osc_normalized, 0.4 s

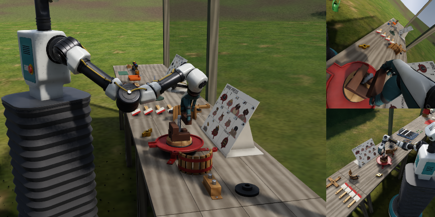R 462 -443 187, -3 3 -100, 50 86 1, 85, tips 15 -5 124, 21 95 125, 4 96 125, -12 91 122, -28 91 109. Base. Camera -670 -1585 684, 63 73 -28, 75 -66 -1

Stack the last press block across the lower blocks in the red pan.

[-0.026, 0.014, -0.191, -0.004, -0.007, 0.001, -0.46, 0.000, 0.000, 0.000, 0.000, 0.000, 0.000, 0.000, 0.000, 0.000, 0.000, 0.000, 0.000, 0.000, 0.000, 0.000, 0.000, 0.000, 0.000]
